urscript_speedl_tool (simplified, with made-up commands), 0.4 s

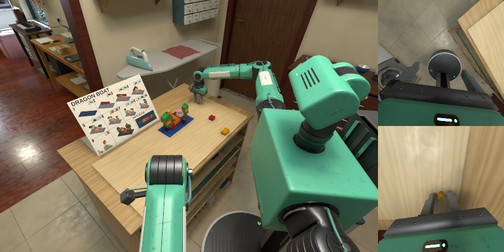R 83 763 1166, 0 100 0, -87 0 49, 33. L -34 539 243, 0 100 0, 0 0 100, 110. Base. Camera 792, 2 65 76, 100 -3 0

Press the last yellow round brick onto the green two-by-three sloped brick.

right: speedl(in_tool([-0.001, -0.001, 0.001, -0.01, 0.01, 0.00]), a=5)
right: rq_move(254)
left: speedl(in_tool([0.000, 0.000, 0.000, 0.00, 0.00, 0.00]), a=5)
left: rq_move(0)
set_base([0.000, 0.000, 0.000])
